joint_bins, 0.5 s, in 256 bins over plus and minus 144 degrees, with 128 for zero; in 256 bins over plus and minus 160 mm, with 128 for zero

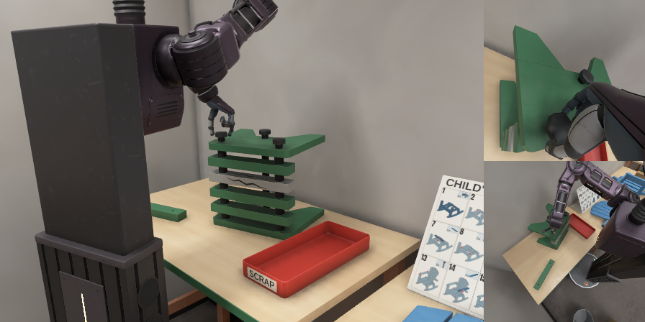R joints 115 1 -124 110 86 -76 148, 425 30 1047, -9 9 -99, 73 -67 -13, 27, tips 13 12 105, 13 67 105, 5 37 63, -8 34 55, -18 33 50. Torso joints 767. Base. Camera -636 -665 1290, 83 49 -26, 50 -87 -4

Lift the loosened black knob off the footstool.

129 120 123 115 149 125 143 87 128 128 128 128 128 128 128 128 128 128 128 128 128 128 128 128 128 128 128
